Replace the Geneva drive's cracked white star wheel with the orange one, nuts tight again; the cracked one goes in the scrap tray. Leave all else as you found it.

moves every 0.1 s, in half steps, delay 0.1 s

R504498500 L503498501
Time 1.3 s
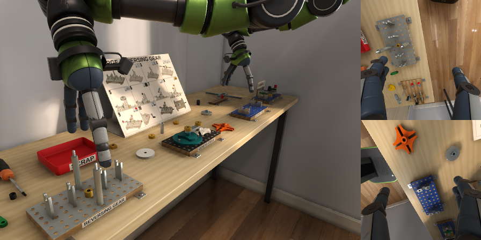C520 R562553507500600500443500582126t500425646i512574647m488574647e623471479 L462541341500600500557500418126t500575645i512426647m488426647e537483370

hold
hold
hold
hold
hold
hold
hold
R503498498
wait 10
R503492498e497490502 L503492498
R503478498e497476502 L503478498e497478499
R503460498e497460502 L503458498e497462499
R504446500e497448502 L504446500e497450499
R504444500e497442502 L504444500e497444499
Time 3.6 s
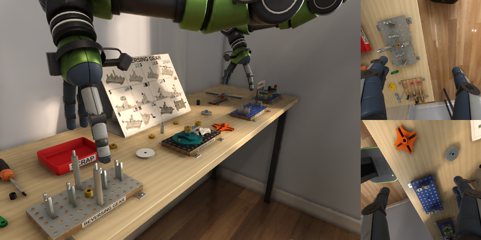C520 R562549507500600500443500582126t500425646i512574647m488574647e624467479 L462537341500600500557500418126t500575645i512426647m488426647e537479370

R504454500e495444503 L504454500e496450500
Re493462504 Le496466500
R503488498
hold
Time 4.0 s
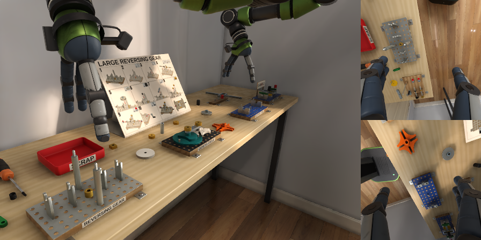C520 R562542507500600500443500582126t500425646i512574647m488574647e623461479 L462530341500600500557500418126t500575645i512426647m488426647e537473370

hold
hold
hold
R504498500501502502500t500501500i500499500m500499500 L505498501t500499500i500501500m500501500
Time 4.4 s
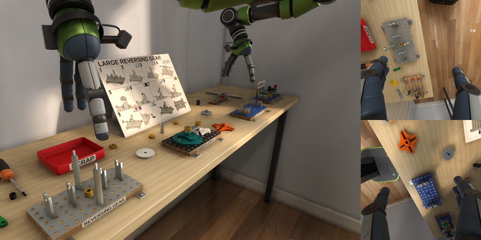C520 R562542507500600500443500582126t500425646i512574647m488574647e623461479 L462530341500600500557500418126t500575645i512426647m488426647e537473370

R498502504502510508500t500509500i500491500m500491500 L512498509t500491500i500509500m500509500
R492504507505524513500t500512500i500488500m500488500 L519502521t500488500i500512500m500512500
R510506497504550511500t500511500i500489500m500489500 L529506543499502505500t500489500i500511500m500511500
R537504483499576503500t500510499i500490499m500490499 L542510566500508507500t500489500i500511500m500511500
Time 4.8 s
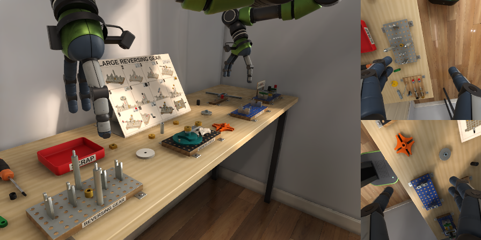C520 R561543507496600502453496588108t500436646i512562647m488562647e627465478 L464531344500600500557500418109t500564646i512438647m488438647e540475372

R562502471495602496500t500511500i500489500m500489500 L566514591500526504500t500489500i500511500m500511500
R574500464492618493500t500511500i500489500m500489500 L591514609501548497500t500489500i500511500m500511500
R576504463493628495500t500512500i500488500m500488500 L603518618500578496500t500489500i500511500m500511500
R571506464495630499500t500511497i500489496m500489496 L601518619500602496500t500489497i500511496m500511496
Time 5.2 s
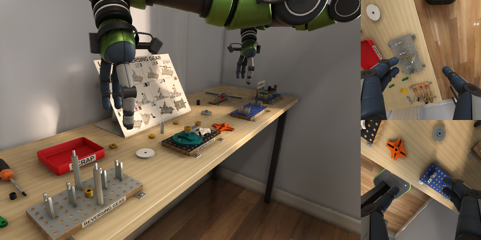C520 R571544503499600501513499599082t500449646i512549647m488549647e645479470 L476534361499600500537500407084t500551646i512450647m488450647e556484379

R566506467497632499500t500509494i500492495m500492495 L596520618499618498500t500489493i500511493m500511493
R563506469498632501500t500511499i500492500m500492500 L593520617500628500500t500490499i500508500m500508500
R561506470498634501500t500502497i500497496m500497496 L591520618500630500500t500498497i500502496m500502496
R559508471499632503500t500508499i500494499m500494499 L591518618500632500500t500492499i500506499m500506499
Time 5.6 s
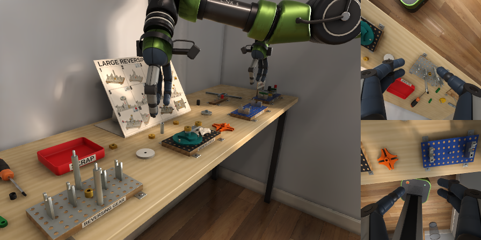C520 R581545498500600500577499563060t500461642i512539644m488539644e665489457 L491537381500600500468500405061t500539642i512461643m488461643e581491382

R557508472499626503500t500516496i500488497m500488497 L591518618500632500500t500484495i500513496m500513496
R551506473501616502500t500501500i500499500m500499500 L591518618502632499500t500499499i500501500m500501500
R541504479501594502500t500504498i500496499m500496499 L592520620502632499500t500496498i500503499m500503499
R529502483501570502500t500492500i500506500m500506500 L592520620502632499500t500511500i500492500m500492500
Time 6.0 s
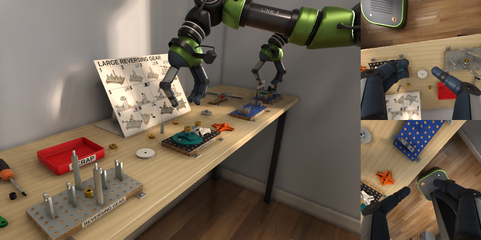C520 R590546493500600500600500501048t500468640i512533642m488533642e680492446 L506540400500600499412500453048t500532639i512467641m488467641e601492377

R517502490501540502500t500501498i500500499m500500499 L590522619503628501500i500494499m500494499
Rt500492499i500506499m500506499 L590522619503622501500
R503500498500506500500 L589520618504602500500t500503500
L587520614503580498500
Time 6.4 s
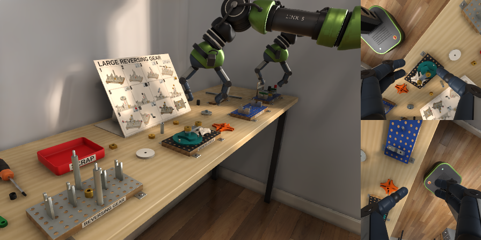C520 R592547492499600501599501483055t500464639i512536641m488536641e683492444 L519543418499600499401499514061t500540639i512462640m488462640e609490371

L576516599503550498500
L563514581502526499500
L544510556
L525506532
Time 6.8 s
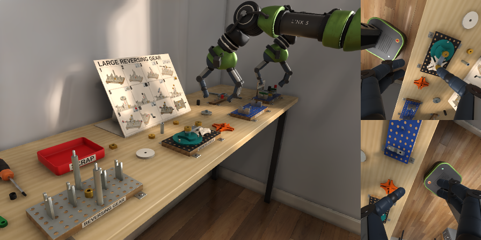C520 R592547492500600500598501483061t500460639i512539640m488539640e683492444 L531546435499600499409499542062t500540639i512461640m488461640e607490365

L512502514
hold
L504500500502500499500
L502500499
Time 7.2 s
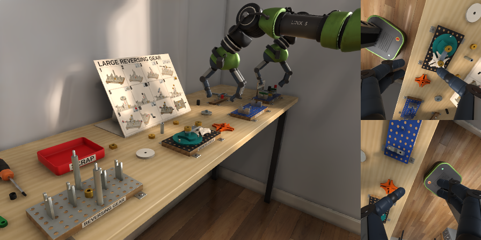C520 R592547492500600500598501483062t500460639i512539640m488539640e683492444 L533547437499600500409500542062t500540639i512461640m488461640e607490365

hold
hold
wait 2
R503498498 L502498496
R505498497
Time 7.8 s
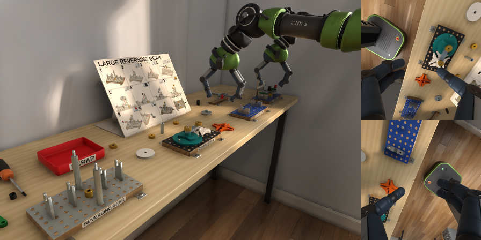C520 R592547492500600500598501483062t500460639i512539640m488539640e683492444 L532547437500600500409500542062t500540639i512461640m488461640e607490365

hold
hold
L502498499
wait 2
B502503502
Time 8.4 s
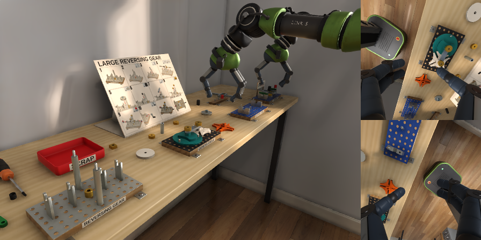C520 R592547492500600500598500483062t500460639i512539640m488539640e684492444 L533547437500600500409500542062t500540639i512461640m488461640e607490365

B506511510
B513523521
R494500497 B520536531
B526546539
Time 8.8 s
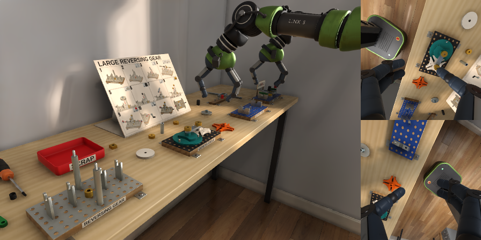C520 R580546488499600500599501488062t500460639i512539640m488539640e672492444 L523546430499600500407499538062t500540639i512461640m488461640e599490362

B529554546
B530558550
B530558550
R508498498500500500500 B529554547
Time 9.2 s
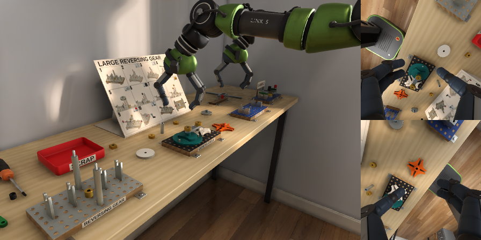C520 R540547474500600500600500501062t500460639i512539640m488539640e639492443 L491547408500600500403500525062t500540639i512461640m488461640e579490352

B525548542
B521539534
B515528525
B509515514
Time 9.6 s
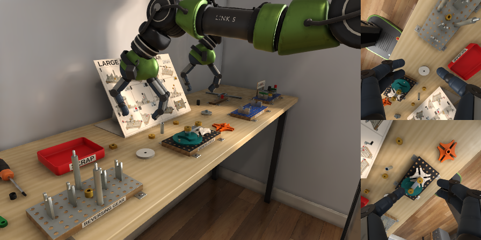C520 R514547459500600500599500512062t500460639i512539640m488539640e616492439 L472547389500600500401500515062t500540639i512461640m488461640e565490342

R506498503
hold
hold
hold
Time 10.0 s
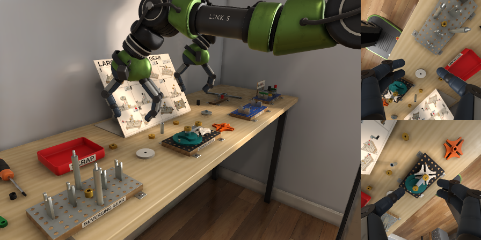C520 R513546459500600500599501512062t500460639i512539640m488539640e614492439 L472546388499600500401499514062t500540639i512461640m488461640e564490341

hold
hold
hold
hold
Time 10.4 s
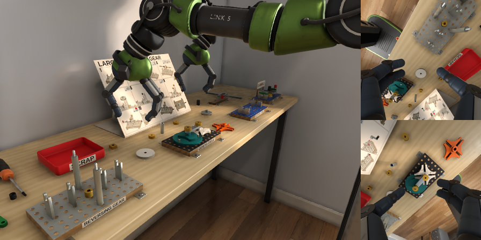C520 R512547458500600500599500512062t500460639i512539640m488539640e614492439 L471547388500600500401500514062t500540639i512461640m488461640e563490341

hold
hold
hold
hold
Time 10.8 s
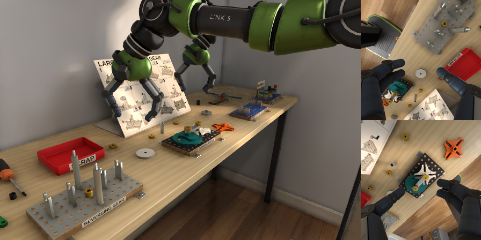C520 R513546458500600500599500512062t500460639i512539640m488539640e614492439 L472547388500600500401500514062t500540639i512461640m488461640e564490341

hold
R504514495t500508491i500492490m500492490 Lt500492491i500508491m500508491
R511534491t500512491i500488490m500488490 Lt500488491i500512491m500512491
R521566484t500511492i500489492m500489492 Lt500489492i500511493m500511493
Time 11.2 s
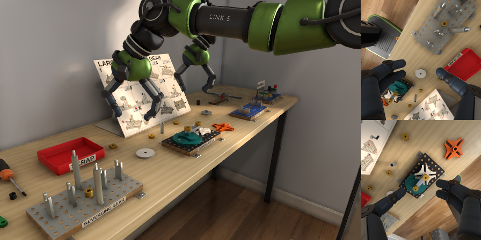C520 R512548458500600500599500512052t500465635i512534636m488534636e614492439 L471547388500600500401500514052t500536635i512466636m488466636e563490341

R526590478t500501499i500501500m500501500 Lt500500499i500499500m500499500
R526606478500498500500t500511495i500492497m500492497 Lt500488494i500509496m500509496
R521608481t500504498i500497498m500497498 Lt500495498i500504498m500504498
R512594489500496500500t500510495i500492496m500492496 Lt500489495i500509496m500509496
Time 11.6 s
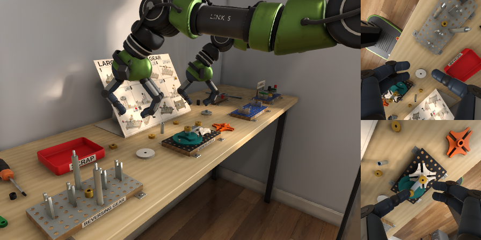C520 R516562455500600500599500513033t500475629i512526631m488526631e616492438 L472547388500600500401500514033t500525629i512475631m488475631e564490341

R506574494500496500500t500497502i500500501m500500501 Lt500503502i500499501m500499501
R503552498
R503538501
R502524499t500498501
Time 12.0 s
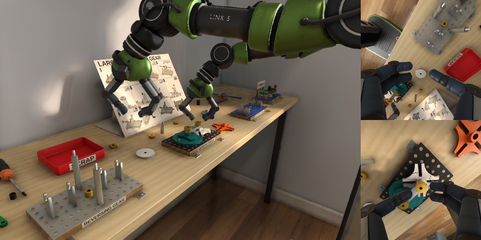C520 R517575454500600500599500515032t500474629i512524631m488524631e614492439 L471547388500600500401500514032t500525629i512476630m488476630e563490341

Ri500501500m500501500
R502504499
hold
hold
hold
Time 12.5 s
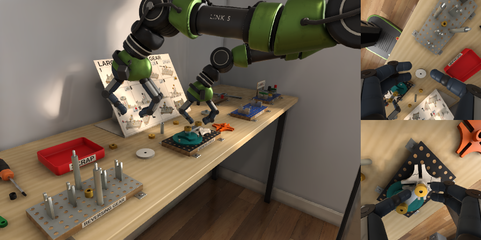C520 R517577454500600500599500515034t500474630i512525631m488525631e614492439 L472547388500600500401500514033t500526630i512476631m488476631e564490341

R502502499
R502504499t500503498i500498499m500498499
R502504499501500502500t500503500i500497500m500497500
Rt500511500i500488500m500488500
Rt500511501
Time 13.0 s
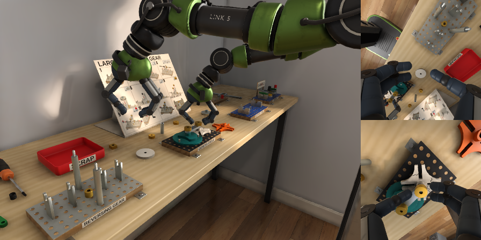C520 R517578454500600500599500515030t500476629i512524630m488524630e613492439 L472547388500600500401500514033t500526630i512476631m488476631e563490341

Rt500503499i500497499m500497499
Rt500506495i500497497m500497497
Rt500509493i500495496m500494496
hold
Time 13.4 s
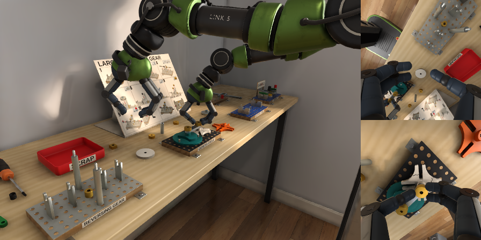C520 R517578454500600500599500515016t500483627i512516629m488517630e614492439 L471547388500600500401500514033t500526630i512476631m488476631e563490341

R504498500500494500500t500509496i500493497m500493497
R504500500499464498500i500494498
R504502500501428497500i500493498
R504502500502394499500i500493497m500493497
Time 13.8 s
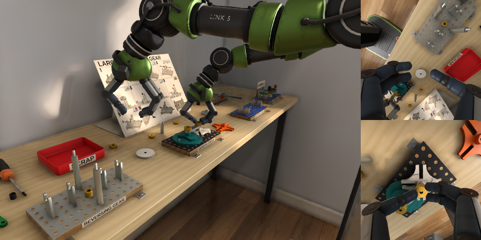C520 R517577454500600500595500530012t500486626i512515630m488516630e612492439 L472547388500600500401500514033t500526630i512476631m488476631e563490341

R503502498500368500500
R503504498498352501500
R503504498497344499500
R506502499497342499500
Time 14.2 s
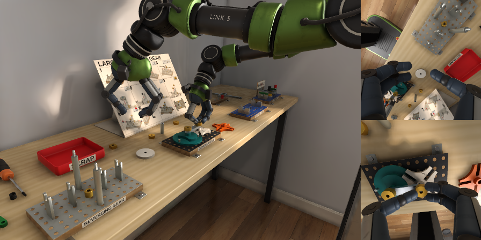C520 R517577454500600501547499588012t500486626i512515630m488516630e602491443 L472547388500600500401500514033t500526630i512476631m488476631e563490341

R506502499499340498500
R506504499499340498500
R507504500499340498500
R507502500499342498500
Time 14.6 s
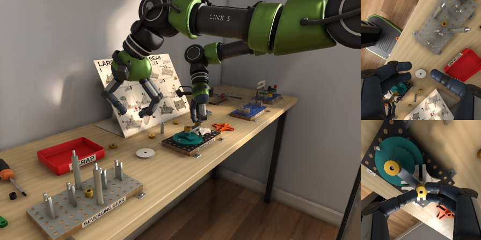C520 R517577454499600501460499592012t500486626i512515630m488516630e587488447 L471547388500600500401500514033t500526630i512476631m488476631e564490341

R505502501501342497500
R506502503501342497500
R506502503501342497500
R506502503501342497500
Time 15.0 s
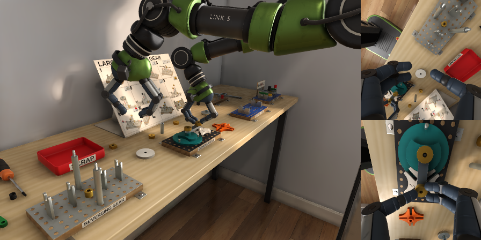C520 R517577454499600500404499526012t500486626i512515630m488516630e578485445 L471547388500600500401500514033t500526630i512476631m488476631e564490341

R505504504502340499500
R505504504502340499500
R505504504502340499500
R502504503503342498500
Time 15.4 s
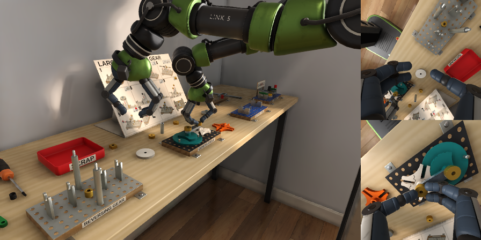C520 R517577454499600499419499441012t500486626i512515630m488516630e583487440 L472547388500600500401500514033t500526630i512476631m488476631e564490341

R502504503502340499500
R502504503503340501500
R502504503503340501500
R501504502503340501500
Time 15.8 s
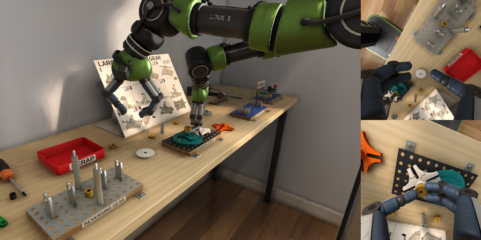C520 R517577454500600499496499400012t500486626i512516630m488516630e597490438 L472547388500600500401500514033t500526630i512476631m488476631e563490341

R501504502503340501500
R501504502503350501500
R503504501501366502500
R503504501501386502500m500494498
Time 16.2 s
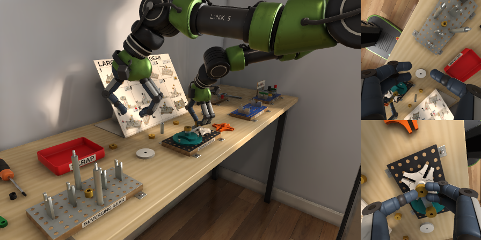C520 R517577454501600500573499431012t500486626i512515630m488516630e610492439 L472547388500600500401500514033t500526630i512476631m488476631e563490341

R503504501501444502500t500503499i500497499m500497499
R503504501501512502500t500499500i500501500m500501500
R503504501501568502500t500498500i500502500m500502500
R503504501500608500500t500496500i500504500m500504500
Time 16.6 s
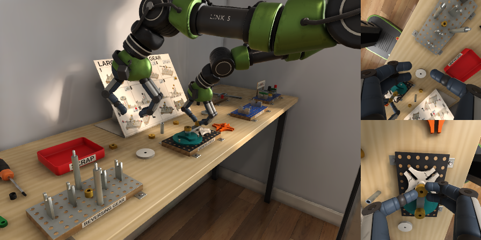C520 R517577454500600500580500440013t500486625i512516630m488517630e612492439 L472547388500600500401500514033t500526630i512476631m488476631e563490341

R503502501500634500500t500495501i500505500m500505500
R504502502501650502500t500490503i500507500m500507500
R504500502503656501500t500489504i500506500
R501498502503658501500t500490504
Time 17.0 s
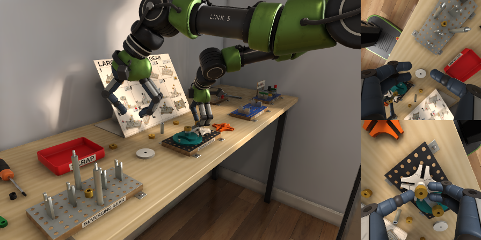C520 R518578454499600499514499401029t500476628i512523630m488523630e601491439 L472547388500600500401500514033t500526630i512476631m488476631e563490341

R500496500502658499500t500497502
R502496499501660497500
R502496499499658498500t500502500
R503496501499658498500
